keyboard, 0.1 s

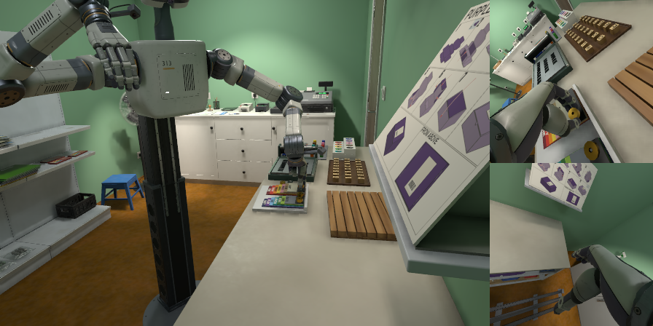R -283 35 776, 0 100 0, 64 0 -77, 96, tips 15 -12 123, 21 106 124, 4 106 125, -13 107 122, -28 104 102. L 212 495 1273, 1 100 0, -27 0 -96, 17, tips 15 -29 124, 24 -61 126, 6 -62 125, -10 -43 56, -22 -42 51. Base. Camera 559, -1 29 96, 100 5 0

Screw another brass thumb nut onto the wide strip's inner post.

L> f1 x15
